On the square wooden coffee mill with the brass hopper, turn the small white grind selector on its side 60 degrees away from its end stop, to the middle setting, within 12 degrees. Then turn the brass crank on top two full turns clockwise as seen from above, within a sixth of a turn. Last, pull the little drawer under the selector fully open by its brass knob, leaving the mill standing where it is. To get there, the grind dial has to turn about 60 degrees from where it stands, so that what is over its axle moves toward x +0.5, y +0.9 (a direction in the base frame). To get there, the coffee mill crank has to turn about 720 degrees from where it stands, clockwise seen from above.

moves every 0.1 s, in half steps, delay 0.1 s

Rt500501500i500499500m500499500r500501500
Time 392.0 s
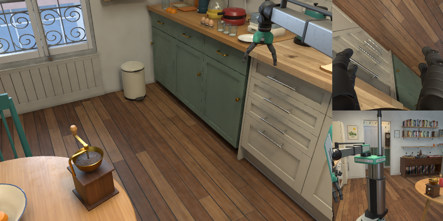C531 R617632586500600500405500531126t518426647i518574647m482574647r482426647e620571561

R486500497502500502500t500509500i500491500m500491500r500509500
R466500496503500505500t500512500i500488500m500488500r500512500
R441500491505502507500t500511500i500489500m500489500r500511500
R419500485506502509500t500507499i500490499m500490499r500510499
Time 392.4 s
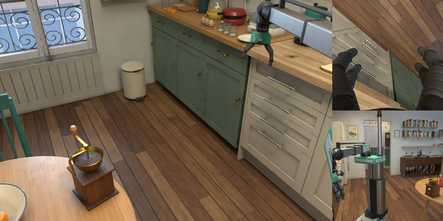C531 R612632585498600502405497532111t518437647i518563647m482563647r482437647e618571560

R406498478508500512500t500506500i500489500m500489500r500511500
R401496473508502512500t500505500i500489500m500489500r500511500
R400496471508502514500t500506500i500488500m500488500r500512500
R400496469508502514500t500507500i500489500m500489500r500511500
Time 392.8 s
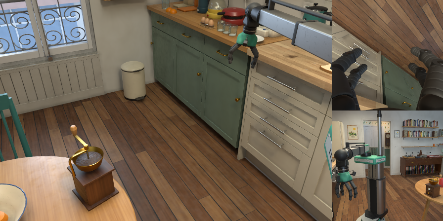C531 R590632580489599507406488533090t518444647i518550647m482550647r482450647e604571552

R402496467505502515500t500508500i500489500m500489500r500511500
R403494463505502515500t500509500i500488500m500488500r500512500
R404492459503502515500t500509500i500488500m500488500r500512500
R406492458503502515500t500509500i500488500m500488500r500512500
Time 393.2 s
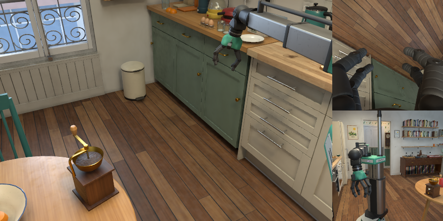C531 R568630572479597512409476533066t518455647i518536647m482536647r482464647e590571543

R409492456503502515500t500511500i500489500m500489500r500511500
R407490452501502515500t500512500i500494500m500494500r500506500
R410490448501502516500t500512500i500496500m500496500r500504500
R412490447501504516500t500503500i500494499m500494499r500506499
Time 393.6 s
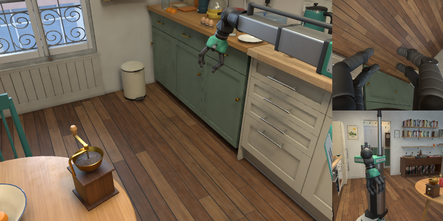C531 R547628562469594514412466534041t518469647i518525647m482525647r482475647e577571532

R413490445499504516500t500509497i500483495m500483495r500517495
R413488443497502516500t500503499i500497499m500497499r500503499
R418488440497502516500t500510498i500492497m500492497r500508497
R421486436497502516500t500500501i500509502m500509502r500491502
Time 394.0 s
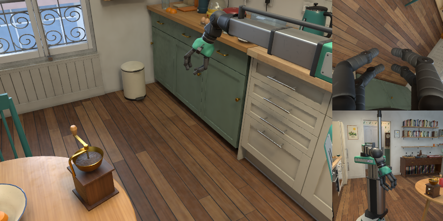C531 R528626550458590514418456537023t518476645i518516645m482516645r482484644e566571520

R421486432495502515500i500508502m500508502r500492502
R421486432495502513500
R424486431495502513500
R428486427493502515500
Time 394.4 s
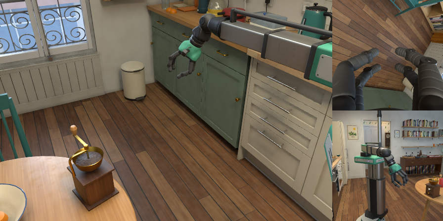C531 R510623535449585512424449540030t518477646i518523646m482523646r482477646e556571508

R431486424491502515500
R433486422491502515500
R436486421491502515500
R438484419491502515500
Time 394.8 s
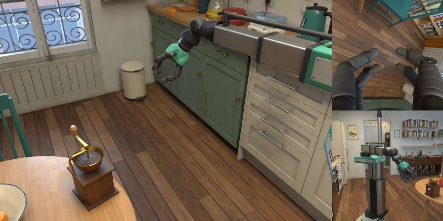C531 R494620517441580508430444545031t518476646i518523646m482523646r482477646e547571494

R438484417489500514500
R443484414488500512500
R447484413488500512500
R450484411488500512500
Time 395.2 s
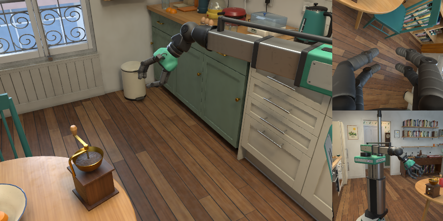C531 R481617498433574502436441550031t518476646i518523646m482523646r482477646e540571480

R452484409486500512500
R454484408484500511500
R459484407484500509500
R461484405484498509500
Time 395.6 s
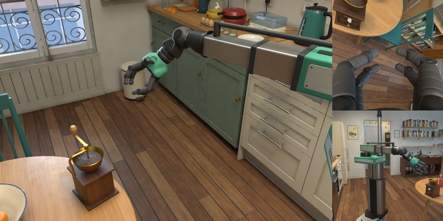C531 R470613478427569495441442557031t518476646i518523646m482523646r482477646e534571466

R467484408484498509500
R472486413484498507500
R477488426487498506500
R484490444489498504500
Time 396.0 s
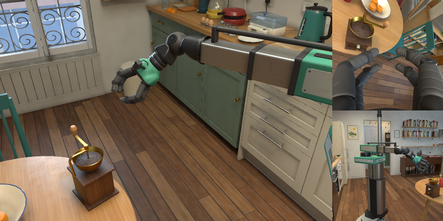C531 R463610457424563486444446563031t518476646i518523646m482523646r482477646e530571452

R494494468
R498498487
hold
hold
